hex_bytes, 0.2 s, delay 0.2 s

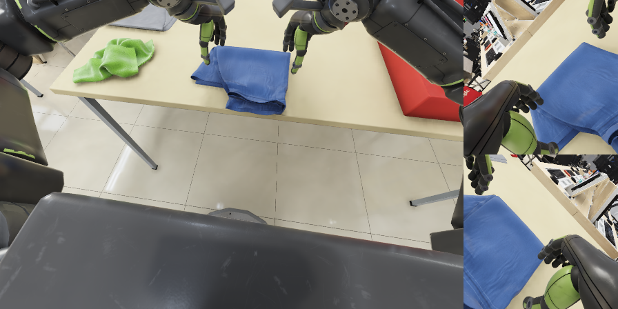R 156 303 438, 0 100 7, -9 -7 99, 65, tips 15 7 124, 21 87 125, 4 87 125, -12 87 122, -28 89 109. L -49 306 472, 2 100 7, -41 8 -91, 65, tips 15 -7 124, 21 -87 125, 4 -87 125, -13 -87 122, -28 -89 109. Base. Head 9 63. Camera 428, 0 89 45, 100 0 0

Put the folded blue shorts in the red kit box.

7FB83D7F382481D8104718008008008008008008008008008008008008008008007CE7C77F17D97F77ED45A8008008008008008008008008008008008007FB7DA7FD800800800800800
